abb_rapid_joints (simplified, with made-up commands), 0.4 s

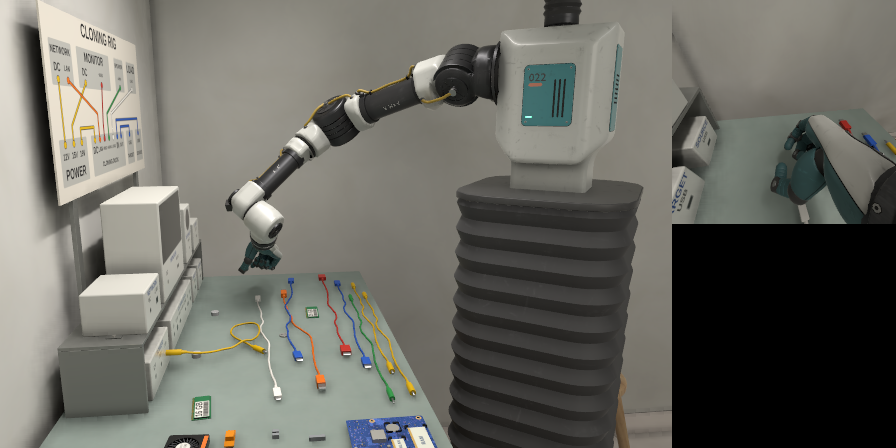R joints -35 74 70 -136 77 -3, 93 -709 60, 9 -51 -86, -99 -17 0, 11, tips 18 28 107, 17 66 108, 7 43 74, -10 40 66, -21 39 59. Torso joints 446. Base. Camera 1115 190 470, -83 -51 -21, -52 85 0
MoveAbsJ [-35.2,73.6,69.9,-135.8,77.3,-3.4], v10, fine, tool0;
g_MoveTo 11.2;
Set_thumb [17.5,28.4,106.5];
Set_index [17.3,65.9,107.9];
Set_middle [6.6,43.4,73.7];
Set_ring [-9.7,40.1,65.8];
Set_little [-21.4,38.8,59.4];
Set_torso [445.5];
Set_base [0.0,0.0,0.0];

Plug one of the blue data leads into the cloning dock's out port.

MoveAbsJ [-32.6,71.8,67.2,-131.4,83.7,1.5], v60, fine, tool0;
g_MoveTo 14.0;
Set_thumb [17.5,26.4,106.5];
Set_index [17.3,67.9,107.9];
Set_middle [6.6,43.5,73.2];
Set_ring [-9.8,40.2,65.2];
Set_little [-20.6,39.0,59.8];
Set_base [0.0,-0.1,0.0];
